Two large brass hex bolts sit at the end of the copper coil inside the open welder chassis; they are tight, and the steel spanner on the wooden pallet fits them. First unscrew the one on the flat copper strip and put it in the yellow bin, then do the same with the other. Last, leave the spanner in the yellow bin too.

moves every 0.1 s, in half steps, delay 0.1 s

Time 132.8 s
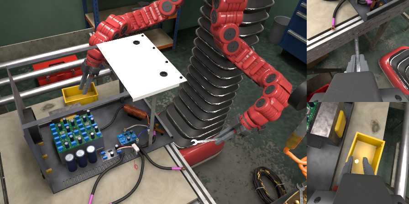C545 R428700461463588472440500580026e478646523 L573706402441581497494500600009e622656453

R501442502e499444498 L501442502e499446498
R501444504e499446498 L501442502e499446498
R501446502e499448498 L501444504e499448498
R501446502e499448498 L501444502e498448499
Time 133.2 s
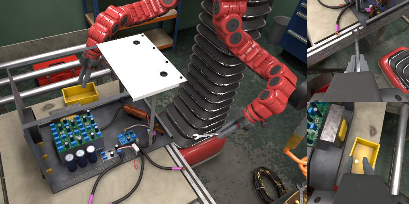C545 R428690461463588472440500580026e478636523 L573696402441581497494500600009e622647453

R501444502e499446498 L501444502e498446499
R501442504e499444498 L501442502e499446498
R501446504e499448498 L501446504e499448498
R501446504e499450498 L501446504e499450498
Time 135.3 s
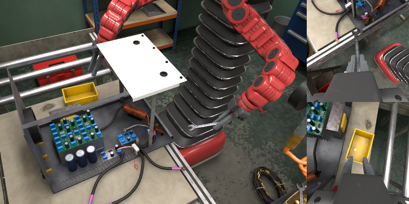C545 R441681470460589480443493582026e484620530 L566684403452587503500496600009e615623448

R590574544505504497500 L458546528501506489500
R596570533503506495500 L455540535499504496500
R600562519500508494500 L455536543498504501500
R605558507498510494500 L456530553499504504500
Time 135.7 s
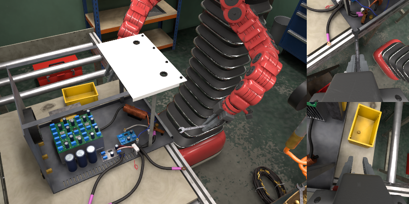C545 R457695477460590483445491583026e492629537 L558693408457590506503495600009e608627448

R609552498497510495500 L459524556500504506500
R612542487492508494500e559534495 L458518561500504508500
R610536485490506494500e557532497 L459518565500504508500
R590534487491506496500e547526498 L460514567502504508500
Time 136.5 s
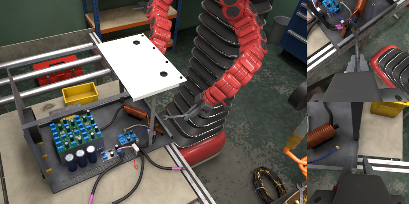C545 R486711473463590480452500588026e510641536 L543701429451587508508495600009e605635463

R486530495 L475508554502504508500
R491518498 L484504535
hold
hold
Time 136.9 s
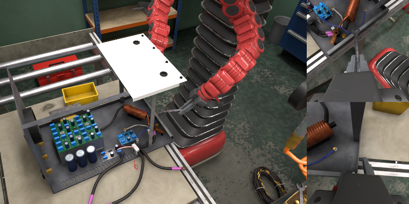C545 R484717472463591480452500588026e511643534 L539703437448585510511495599009e604637469

hold
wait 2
R501498502500500500474
hold
hold
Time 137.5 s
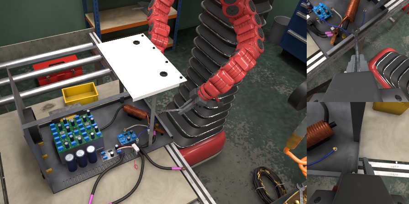C545 R484717472463591480452500587022e511643534 L539703437448585510511495599009e604637470

hold
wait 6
R500498500
hold
hold
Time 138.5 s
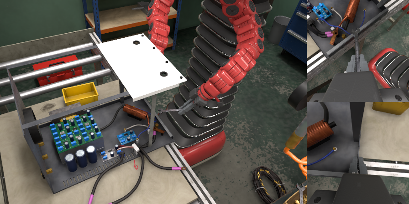C545 R484717472463591480452500588003e511643534 L539703437448585510511495599009e604637470

hold
hold
L499498498501492496500
R500498500 L499500496503484489500
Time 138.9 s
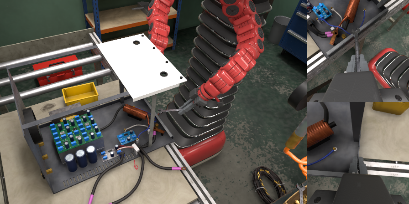C545 R484717472463591480452500588003e511643534 L539703437448585510511495599009e604637469

L497502495504476484500
L496504493506470482500
L496506493507468480500
L498504492507468480500
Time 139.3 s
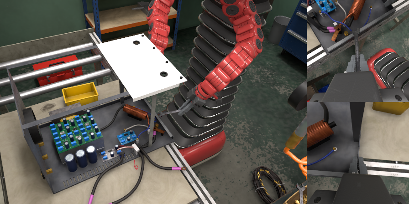C545 R484717472463591480452500588003e511643534 L538704436456589505495492599009e601637469

L500504492507470480500
L498504494506474484500
L494504493504484491500
L490506494
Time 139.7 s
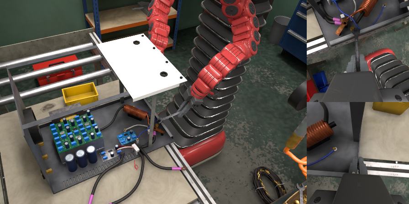C545 R484717472463591480452500588003e511643534 L538705434465594502478489597009e597638468

L491506496
L491508498497500503500
L493510498496500507500
L496512499493500512500
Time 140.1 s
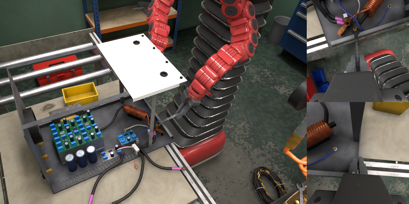C545 R484717472463591480452500588003e511643534 L536707433466594501474490596009e595639468

L498508501
hold
hold
L501498496500498500500
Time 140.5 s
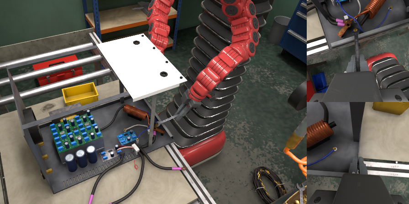C545 R484717472464591480452500588003e511643534 L535708433461592498474491596009e596640469

L501498489500496500500
L504498484500492500500
L504498482498490499500
L504498484
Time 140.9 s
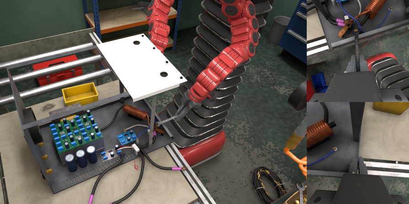C545 R485717472464591480452500587003e511643534 L535708432461592499474490596010e596640468

hold
L502496493
hold
hold
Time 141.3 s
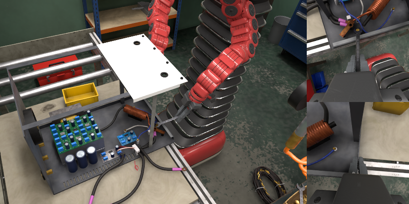C545 R485717471464591480452500587003e511643534 L536708431461592498472490596011e596640468

R501500502 L493496520498486501500e503500526
R505500497 L483496544498476501500
R511502493 L476498566498470501500
R516504490 L472500576500472500500
R521506484498500501500 L468500589505476503500
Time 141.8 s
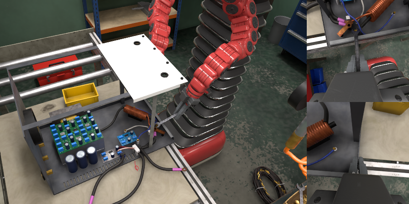C545 R485717472463591481452499588003e512643533 L533708437463592490459493591010e595641479

R527506478 L471498578502476501500
R525508485 L476500573502476501500
R523510492 L475498569501474502500
R524510496 L476498573501474502500
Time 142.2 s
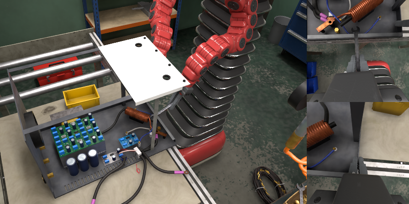C545 R487717467462590479452500588003e515643529 L527708451464592486445492583009e591643492

R525512500 L479498576501474502500
R519512508 L491494546502478499500
R506508521 L514488496505488497500
R494504531 L532482448509494496500
